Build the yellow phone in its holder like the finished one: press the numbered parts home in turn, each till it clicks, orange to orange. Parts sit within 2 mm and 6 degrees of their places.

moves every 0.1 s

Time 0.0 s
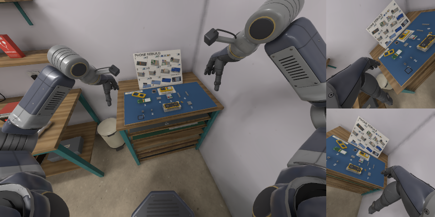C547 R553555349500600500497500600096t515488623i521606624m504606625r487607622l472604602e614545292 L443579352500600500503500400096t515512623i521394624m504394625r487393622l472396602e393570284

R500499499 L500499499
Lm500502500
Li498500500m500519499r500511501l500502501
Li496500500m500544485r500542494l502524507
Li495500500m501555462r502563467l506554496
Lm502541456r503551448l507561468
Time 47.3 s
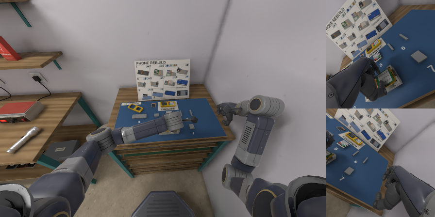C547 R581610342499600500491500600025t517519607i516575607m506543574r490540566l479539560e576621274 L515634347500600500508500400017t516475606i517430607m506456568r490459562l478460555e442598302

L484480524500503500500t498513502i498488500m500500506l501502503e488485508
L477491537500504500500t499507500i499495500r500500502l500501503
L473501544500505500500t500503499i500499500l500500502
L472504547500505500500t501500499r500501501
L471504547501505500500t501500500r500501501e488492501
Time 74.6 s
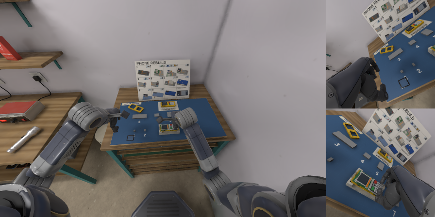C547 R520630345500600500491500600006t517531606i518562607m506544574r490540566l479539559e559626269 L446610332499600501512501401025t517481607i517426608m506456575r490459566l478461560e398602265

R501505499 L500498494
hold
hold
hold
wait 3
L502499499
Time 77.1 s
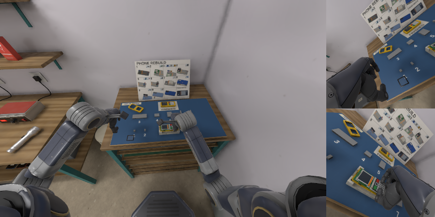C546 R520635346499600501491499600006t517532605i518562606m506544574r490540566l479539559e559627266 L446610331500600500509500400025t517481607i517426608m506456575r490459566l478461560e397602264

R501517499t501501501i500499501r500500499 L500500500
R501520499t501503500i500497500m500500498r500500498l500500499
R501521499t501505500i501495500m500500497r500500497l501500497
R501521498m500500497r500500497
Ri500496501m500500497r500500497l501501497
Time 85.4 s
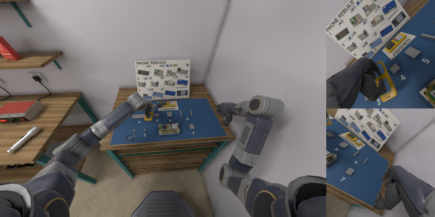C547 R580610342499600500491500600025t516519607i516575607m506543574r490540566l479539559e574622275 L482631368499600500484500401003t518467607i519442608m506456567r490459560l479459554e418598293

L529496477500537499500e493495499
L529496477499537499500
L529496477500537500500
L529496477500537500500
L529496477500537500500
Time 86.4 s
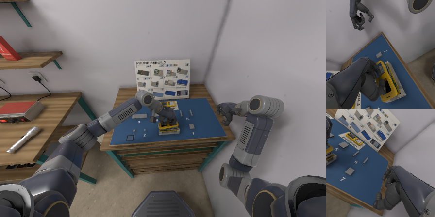C547 R580610342499600500491500600025t516519607i516575607m506543574r490540566l479539559e574622275 L511629345500600500401500488003t518467607i519442607m506456567r490459560l479459554e424591300

L501507497
hold
hold
hold
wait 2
L501502499
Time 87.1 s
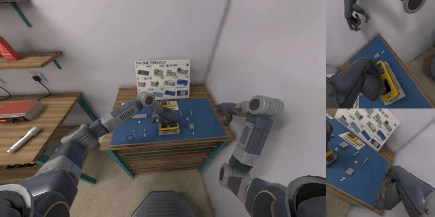C547 R580610342499600500491500600025t516519607i516575607m506543574r490540566l479539559e574622275 L512631345500600500400500490003t518467607i519442607m506456567r490459560l479459554e424592300

L501505500
L501505500
L500505499
L499505498t500497497i500503499
L499504499
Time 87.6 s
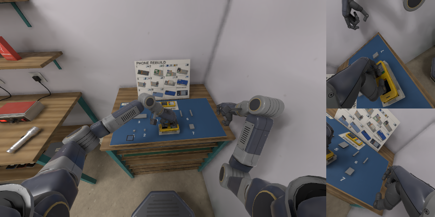C547 R580610342499600500491500600025t516519607i516575607m506543574r490540566l479539559e574622275 L512634345500600500400500490003t518467606i519442608m506456567r490459560l479459554e425594300

hold
hold
hold
Lt500499499i500502499
Lt499500500i500501500
Lt500502500i500498500
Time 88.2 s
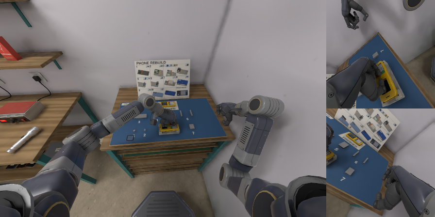C547 R580610342499600500491500600025t516519607i516575607m506543574r490540566l479539559e574622275 L512634345500600500400500491003t517466606i518441608m506456567r490459560l479459554e425594300

Lt500503500i500497500
Lt500505500i499495500
Lt500505501i499495500
Lt500504500i499495501
Lt500501500i499496501
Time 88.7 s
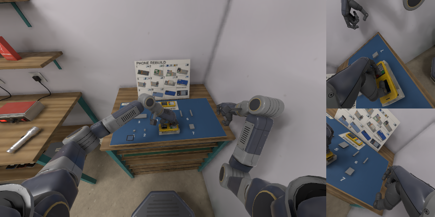C547 R580610342499600500491500600025t516519607i516575607m506543574r490540566l479539559e574622275 L512634345500600500400500490011t517473606i518437607m506456567r490459560l479459554e425594300

L500498499t500499499
L500497499t500498500
L500496499
L499495499m500500503r500500502l500500502
L499496499m500500505l500500503
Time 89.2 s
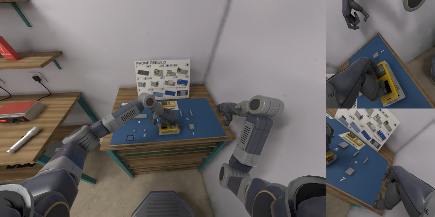C547 R580610342499600500491500600025t516519607i516575607m506543574r490540566l479539559e574622275 L512633345500600500400500490011t517471606i517434608m506456567r490459560l478459554e425593300

Lm500500505
Lm500500504r500500502
L500499499r500500502l500500502
Li500501500r500500502
L498499498499501498500r500500502
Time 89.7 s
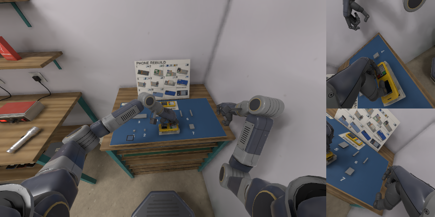C547 R580610342499600500491500600025t516519607i516575607m506543574r490540566l479539559e574622275 L512632345500600500400500490011t517471606i517434608m506457574r490459564l478460558e425593300

L496500498499502496500l500501501
L495502498499502496500r500501501
L497504499l501501500
L499505499l501501500
hold
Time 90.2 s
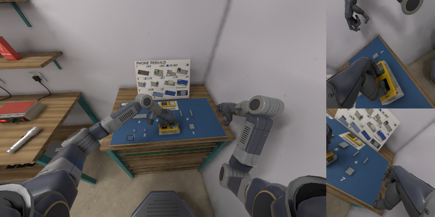C547 R580610342500600500491500600025t516519607i516575607m506543574r490540566l479539559e574622275 L511633345504600499400504493011t517471606i517435608m506457574r490460566l478461559e424596298

hold
hold
Lt500495500i500505500
hold
Li500505500
Li500505500
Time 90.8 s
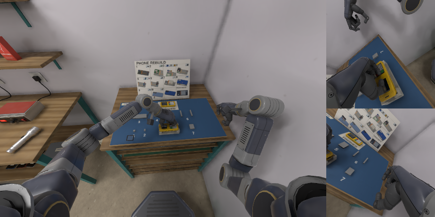C547 R580610342499600500491500600025t516519607i516575607m506543574r490540566l479539559e574622275 L511634345504600499400504493004t517467606i518439608m506457574r490460566l479461559e424596298

Lt500499500i500505500
Lt500503500i500501500
Lt501499498i501502498m500500499r500500499l500500499
Lt501498498i501503498m500500497r500500497l501500497
Lt501496498i501504498
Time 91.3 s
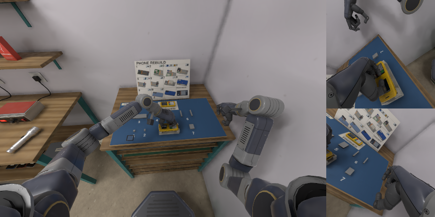C547 R580610342499600500491500600025t516519607i516575607m506543574r490540566l479539559e574622275 L511634345504600499400504493003t518467606i519442607m506457572r490460564l479461558e424596298

Lt500497499m500500497r500500497
L500497499m500500497r500500497l500500498
L500494499m500500497l500500498
L501491499500499502500m500500497r500500497l500499498
L502490499501498504500
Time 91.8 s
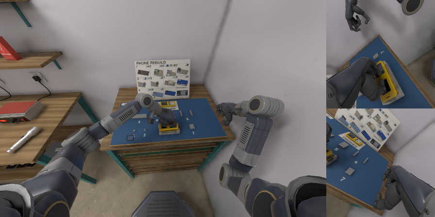C547 R580610342499600500491500600025t516519607i516575607m506543574r490540566l479539559e574622275 L511632345503600499400503492003t518467607i519442608m507457568r490460560l479461554e424594299

L503492499502498503500t500497498m500500497r500499498l500499498
Le500494504
L500499498
Lm500499499r499499499l500499499
hold
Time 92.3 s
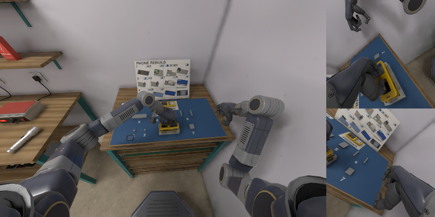C547 R580610342499600500491500600025t516519607i516575607m506543574r490540566l479539559e574622275 L512630345500600500400500490003t518467606i519442608m507456564r490459558l478459552e424592300

hold
L499502500
L499505500
L500507500
L500506499
L500505498
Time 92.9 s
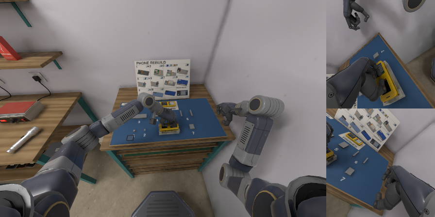C547 R580610342499600500491500600025t516519607i516575607m506543574r490540566l479539559e574622275 L512633345500600500400500490003t518467606i519442608m507456564r490459558l478459552e425593300

L499505499
hold
hold
L500501499500500501500t500498499i500503499r500499500
L500500499t500499500i500501500
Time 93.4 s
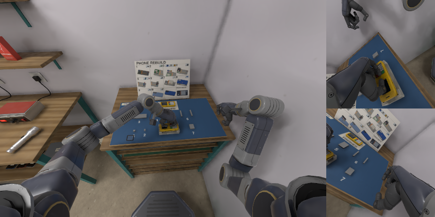C547 R580610342499600500491500600025t516519607i516575607m506543574r490540566l479539559e574622275 L512634345500600500400500491003t518467606i519442608m507456564r490459558l478459552e425594300

Lt500501500i500499500r500501500
Lt500502500i500498500r500501500
Lt500504501i500496500
Lt500505500i499495500
Lt500503500i499495501
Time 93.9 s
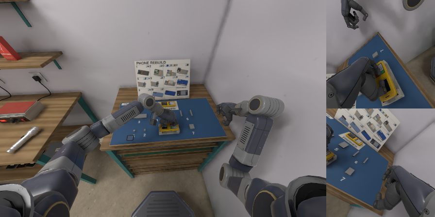C547 R580610342499600500491500600025t516519607i516575607m506543574r490540566l479539559e574622275 L512634345500600500400500491008t518471607i519439607m507456564r490459558l478459552e425594300

Li499496501
Li500496501
L499498499
L499496499
L500495499
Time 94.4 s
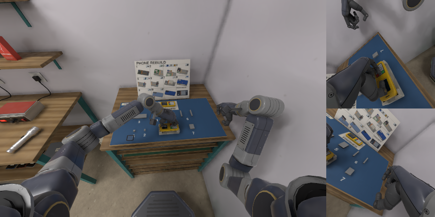C547 R580610342499600500491500600025t516519607i516575607m506543574r490540566l479539559e574622275 L512633345500600500400500491012t518472607i518434608m507456564r490459558l478459552e425593300

L500495499m500501505r500500503l500501502
Li500501500m500500506l501502505
Lm500500506r500500503
Li499501500m500500505r500500502l500500503
Lm500500504r500500502l500500503
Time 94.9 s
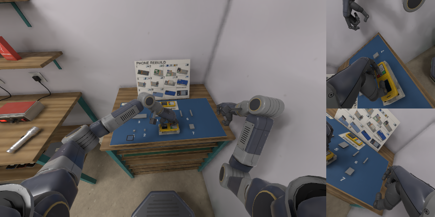C547 R580610342499600500491500600025t516519607i516575607m506543574r490540566l479539559e574622275 L512632345500600500400500491012t518472607i518435608m507456571r490459561l479461557e425593300

Lt500496500i500504500r500500505l500500503
Lt500495500i501505500
L499501499i501505500
Lt500497500i501505500
L500501499i500505500
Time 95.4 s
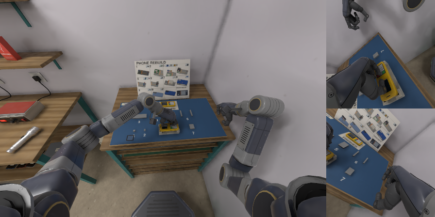C547 R580610342499600500491500600025t516519607i516575607m506543574r490540566l479539559e574622275 L512633345500600500400500491004t518467607i519440608m507456574r490459566l478461560e425593300

L500501499t500498500i500505500
L500502499t500498500i500505500
L499503499t500497500i501505500
L499505499t500497500
L499507499t500497500
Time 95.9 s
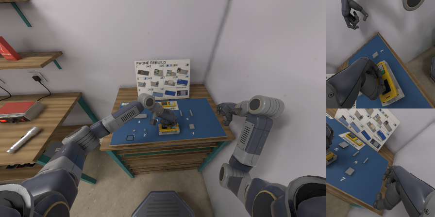C547 R580610342499600500491500600025t516519607i516575607m506543574r490540566l479539559e574622275 L512634345500600500400500490000t518464607i519448608m507456574r490459566l478461560e425594300

L499512499t500500499i500501499
L499516499t500498498i500503498m500500499r500500498l501500498
L499519499t501495498i501505498m500500497r500500497
L498521499l501500497
L499522498m500500497r500500497
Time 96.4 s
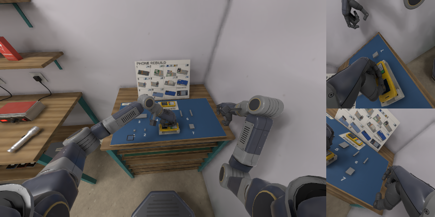C546 R580610342500600500491500600025t516519607i516575607m506543574r490540566l479539559e575622276 L512635347502600501401502490000t518464604i520449605m507456571r490459564l479461557e425595300

L499522498m500500497r500500497l501500497
Lm500500497
Lt500495500m500500497r500500497l500500498
Lm500500497l500500498
L499520497
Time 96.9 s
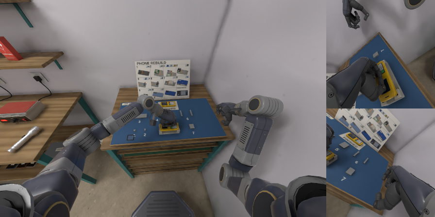C546 R580610342500600500491500600025t516519607i516575607m506543574r490540566l479539559e575622276 L513635347502600501401503490000t518464604i520450604m507456567r490460560l479461554e426595300

L499511497t499501502i499496502m500500501r500500501l501500500
L498499497t498511504i497483504m500501505r500499503l500500503e498494503
L492486496t496518503i496474503m500501507r500501504e492490503
L483476494t498519502i496474502m500500506e486490499
L468482490500501500500i498486500r500501503l500500502e477498488
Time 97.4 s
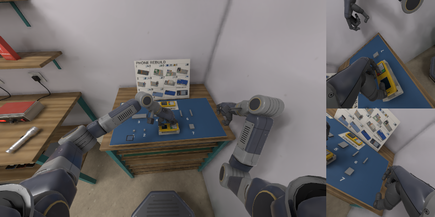C547 R580610342499600500491500600025t516519607i516575607m506543574r490540566l479539559e574621274 L508629344500600500400500490023t515479607i517426608m507457573r490461563l479461556e421592298

L455496487i499496500e470506477
L449505486500502500500l500500502e469510471
L448507487r500499501l500500502e471510469
L448508487r500499501e474509468
L448507487499502500500e476507468
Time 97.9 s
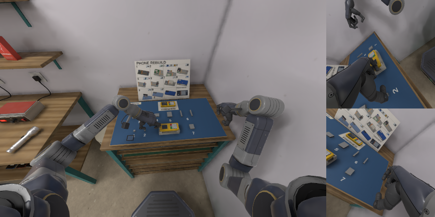C547 R580610342499600500491500600025t516519607i516575607m506543574r490540566l479539559e575622275 L482631337500600501400500493030t516484607i516422608m507456574r490460565l478461559e406597283

L449507486e479505468
L450507487500501501500
L456508489500501501500
L465508491
L479509494
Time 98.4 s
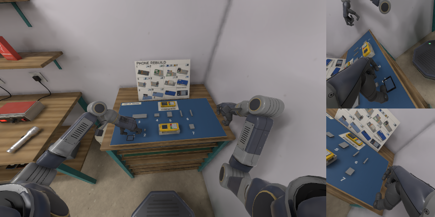C547 R580610342500600500491500600025t516519607i516575607m506543574r490540566l479539559e575622275 L457635331500600501400500495030t516484607i516422608m507456574r490460566l478461559e397600266

L492509497
L498506499500501500500
hold
hold
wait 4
L501499500
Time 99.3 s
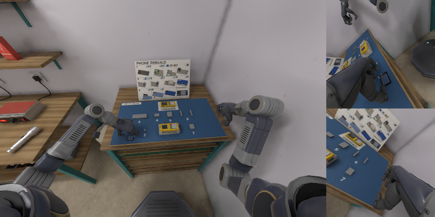C547 R580610342500600500491500600025t516519607i516575607m506543574r490540566l479539559e575622275 L455638331500600500400500496030t516484607i516422608m507456574r490460566l478461559e397601265

hold
L501500499
hold
hold
L500505499
L500510499
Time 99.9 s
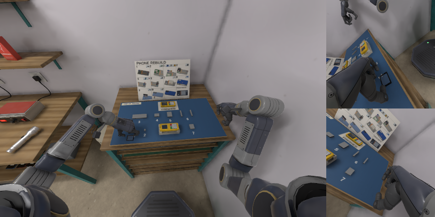C547 R580610342500600500491500600025t516519607i516575607m506543574r490540566l479539559e575622275 L455639331500600500400500496030t516484607i516422608m507456574r490460566l478461559e398602265

L500512498
L500510499e500501499
L500508499
L500506499
L500504499
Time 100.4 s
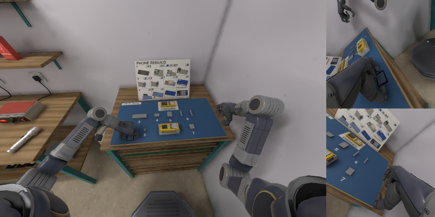C547 R580610342500600500491500600025t516519607i516575607m506543574r490540566l479539559e575622275 L455644331500600500400500496030t516484607i516422608m507456574r490460566l478461559e398603263

hold
Lt501500500
R500500500
Lt501496500i501504500
Lt501495500i501505500
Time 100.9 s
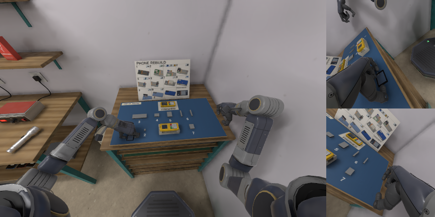C547 R580610342500600500491500600025t516519607i516575607m506543574r490540566l479539559e575621275 L455644331500600501400500496028t516483607i516424607m507456574r490460566l478461559e398603264

hold
Lt500495500i500505500
hold
Li500505501
Lt500501500i500501500
Lt500499499i500502499m500500499r500500499l501500499
Lt500497499i500503499m500500497r500500497l501500497
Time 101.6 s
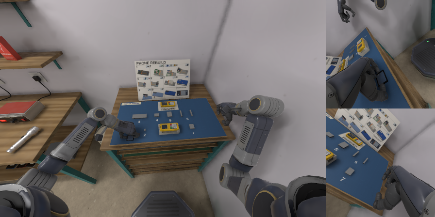C547 R580610342500600500491500600025t516519607i516575607m506543574r490540566l479539559e575621275 L455644331500600500400501496023t516480606i517428607m507456574r490460566l479461559e398603264

hold
L499500499i500505499m500500497r500500497
L500496499i501505499m500500497r500500497l500500498
L501490499
L506481500t500497499m500500497r500500497l500500498
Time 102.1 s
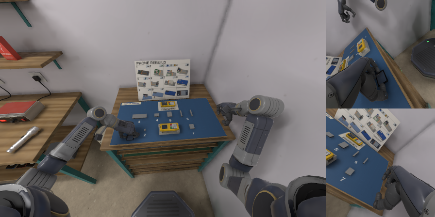C547 R580610342500600500491500600025t516519607i516575607m506543574r490540566l479539559e575621275 L455643331500600500400500496023t516480607i517428607m507456569r490460561l479461556e398603264

L513476502500499501500
L528481506m500500497r500499498l500499498
L541488510500499500500e511493529
L547491512e515493532
L548491512500498500500m500499499r499499499l500499499e518493532
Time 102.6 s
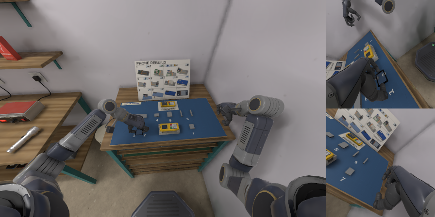C547 R580610342500600500491500600025t516519607i516575607m506543574r490540566l479539559e575622275 L471634335500600500400500494023t517480607i517428607m507456565r491459559l479460553e402599276

L548491511e521493532
L547492510e523492531
L546492511501499499500e525491530
L545492511501498499500
L538494509
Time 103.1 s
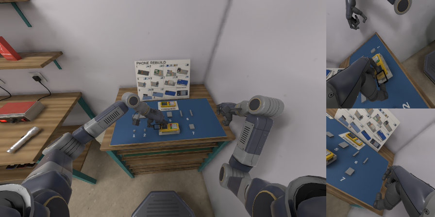C547 R580610342500600500491500600025t516519607i516575607m506543574r490540566l479539559e574622275 L497629342500600500400500492023t517480607i517428607m507455565r490459558l478459552e415594293

L529498506
L516503503
L505506500500499500500
L500505499
hold
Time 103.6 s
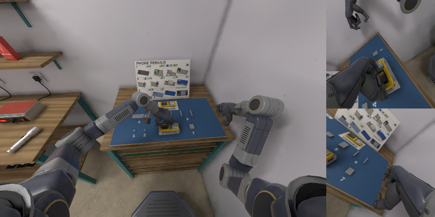C547 R580610342499600500491500600025t516519607i516575607m506543574r490540566l479539559e574622275 L506630344499600500400499491023t517480607i517428607m507455565r490459558l478459552e421594297

hold
hold
hold
L499501499500502500500
L499504500500503500500
L499505500
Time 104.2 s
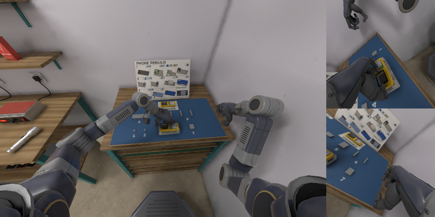C547 R580610342499600500491500600025t516519607i516575607m506543574r490540566l479539559e574622275 L505632344499600500400499493023t517480607i517428607m507455565r490459558l478459552e421594297

L500504499
L500504499
L500503499
hold
hold
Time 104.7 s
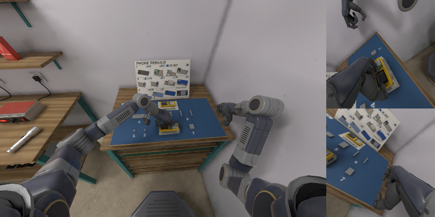C547 R580610342499600500491500600025t516519607i516575607m506543574r490540566l479539559e574622275 L506634344500600500400500493023t517480607i517428607m507455565r490459558l478459552e421595297

L499500499
hold
hold
hold
hold
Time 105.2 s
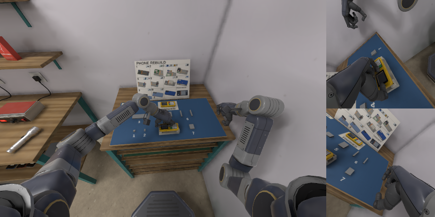C547 R580610342499600500491500600025t516519607i516575607m506543574r490540566l479539559e574622275 L505634344500600500400500493023t517480607i517428607m507455565r490459558l478459552e421595297

hold
L499500498
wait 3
Lt500498499i500503499
L499499499t501500500i500501500
Lt500502500i500498500
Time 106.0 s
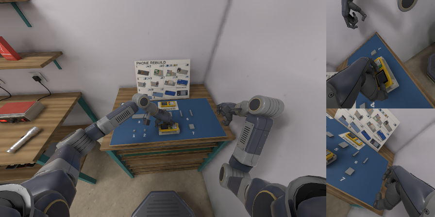C547 R580610342499600500491500600025t516519607i516575607m506543574r490540566l479539559e574622275 L505634344500600500400500493023t517479607i517428608m507455565r490459558l478459552e421595297

Lt499503500i500497500
Lt499505501i500496500
Li499496500
Lt500502500m500501505r500501504l500500502
Lm500500506l500500503
